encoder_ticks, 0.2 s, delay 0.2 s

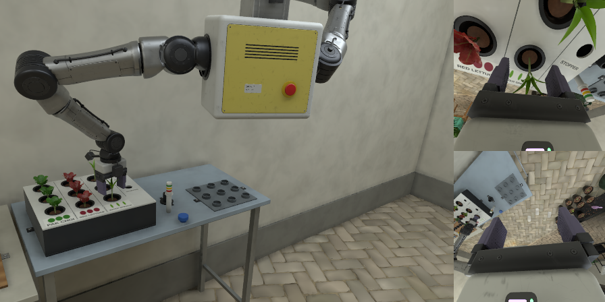R joints 131 37 -112 83 121 -98 41, 545 -248 704, 0 0 -100, 0 -100 0, 94. L joints -9 84 -51 123 41 -48 91, 198 430 144, 1 1 -100, 57 -82 0, 67. Torso joints 560. Base. Camera -1007 407 706, 90 -29 -33, -29 -96 7
3535,2474,771,2990,3420,930,2518,94,1948,3001,1464,3447,2512,1498,3078,67,560,0,0,2048

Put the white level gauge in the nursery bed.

3535,2473,771,2990,3420,930,2518,94,1948,3021,1467,3466,2519,1498,3086,70,560,0,0,2048
